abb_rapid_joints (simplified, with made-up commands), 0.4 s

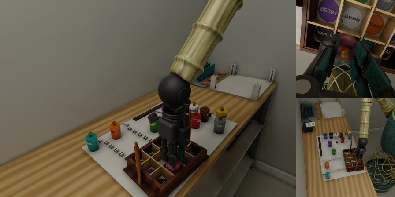R joints 141 -6 49 119 -43 -37 79, 488 167 965, 0 1 -100, 4 -100 -1, 28. Torso joints 624. Base. Camera 187 482 1390, 71 -54 -44, -63 -78 -6
MoveAbsJ [141.4,-5.7,49.0,119.3,-43.3,-37.5,78.5], v10, fine, tool0;
g_MoveTo 28.3;
Set_torso [624.1];
Set_base [0.0,0.0,0.0];

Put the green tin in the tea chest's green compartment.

MoveAbsJ [142.0,-5.0,49.7,119.2,-42.6,-38.6,78.1], v30, fine, tool0;
g_MoveTo 28.2;
